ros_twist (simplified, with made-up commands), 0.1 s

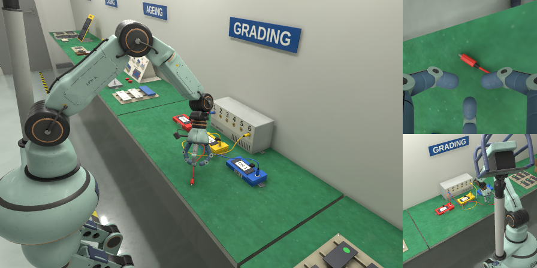R 412 -167 60, -33 -36 -87, 59 64 -49, 31, tips 0 -24 132, 21 12 133, -20 11 133. Base. Camera -28 -858 686, 48 72 -50, 84 -55 2

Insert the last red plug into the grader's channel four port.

twist: {linear: {x: 0.000, y: -0.008, z: -0.014}, angular: {x: -0.03, y: 0.06, z: 0.06}}
gripper: {position: 0.031}
thumb: {thumb_x: 0.000, thumb_y: 0.000, thumb_z: 0.000}
index: {index_x: 0.000, index_y: 0.000, index_z: 0.000}
middle: {middle_x: 0.000, middle_y: 0.000, middle_z: 0.000}
cmd_vel: {linear: {x: 0.000, y: 0.000}, angular: {z: 0.00}}
